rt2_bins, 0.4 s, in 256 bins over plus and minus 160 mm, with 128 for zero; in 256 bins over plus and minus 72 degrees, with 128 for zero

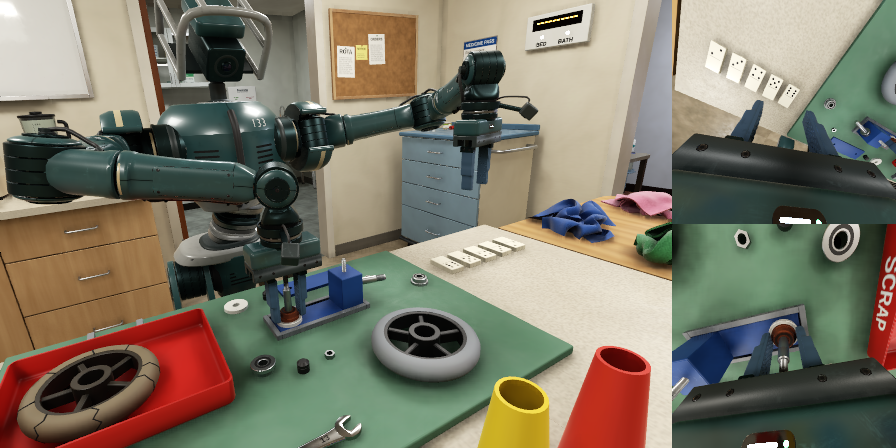R 461 -34 40, 0 0 -100, 0 -100 0, 33. L 462 385 195, 0 0 -100, 27 -96 0, 56. Base. Camera 970 -215 360, -83 46 -31, 49 87 -5

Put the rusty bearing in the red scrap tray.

0 128 128 143 128 128 128 255 128 128 128 128 128 128 125 128 128 128
